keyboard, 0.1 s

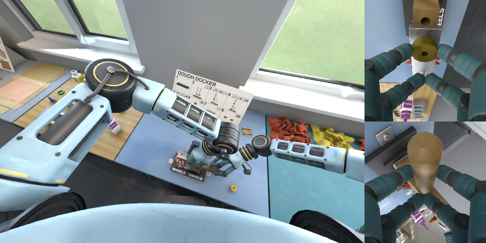R 148 604 156, -79 57 -24, -25 -64 -73, 20, tips 19 -18 130, 19 18 131, -19 4 131, -19 -8 131. L 42 518 180, -34 93 10, -28 0 -96, 21, tips 18 18 131, 19 -19 131, -19 -7 127, -19 7 127. Base. Camera 704, 0 83 56, 100 0 0

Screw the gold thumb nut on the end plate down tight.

R> x15 L> d2 w3 e12 x15 thumb 0 2 2 index 0 -3 2 middle 0 1 1
